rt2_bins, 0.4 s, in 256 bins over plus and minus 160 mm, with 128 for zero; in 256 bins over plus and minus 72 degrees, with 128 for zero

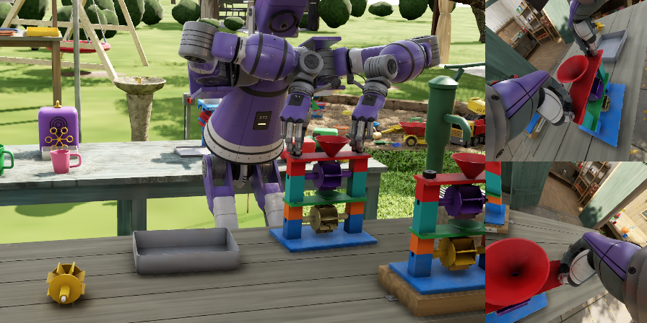R 523 -88 253, 0 0 -100, 76 -65 0, 20, tips 14 29 125, 23 64 126, 6 64 125, -10 41 63. L 521 91 252, 0 -1 -100, -73 68 -1, 19, tips 15 -29 124, 24 -62 125, 6 -63 125, -10 -40 63. Base. Camera 2098 -792 665, -91 32 -25, 32 95 4

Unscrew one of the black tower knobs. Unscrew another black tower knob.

0 128 128 128 128 128 176 242 128 129 128 128 127 128 129 127 128 128 128 126 128 128 128 128 129 178 245 128 128 128 128 129 128 128 129 128 128 128 126 128 128 128
